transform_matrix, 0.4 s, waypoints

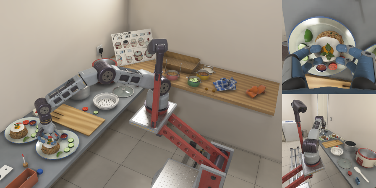R 664 632 62, 0 0 -100, 96 27 0, 34, tips 18 -25 130, 18 25 130, -18 25 131, -18 -25 131. Base. Camera -320 1442 1183, 37 -75 -55, -88 -47 4
matrix: -0.271 0.963 -0.003 0.664 0.963 0.271 0.002 0.632 0.003 -0.002 -1.000 0.062; gripper: 0.034; thumb: 0.018 -0.025 0.130; index: 0.018 0.025 0.130; middle: -0.018 0.025 0.131; ring: -0.018 -0.025 0.131
base: 0.000 0.000 0.000

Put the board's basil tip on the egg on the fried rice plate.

matrix: -0.271 0.963 -0.003 0.664 0.963 0.271 0.002 0.632 0.003 -0.002 -1.000 0.075; thumb: 0.018 -0.026 0.130; index: 0.018 0.024 0.130; middle: -0.018 0.025 0.130
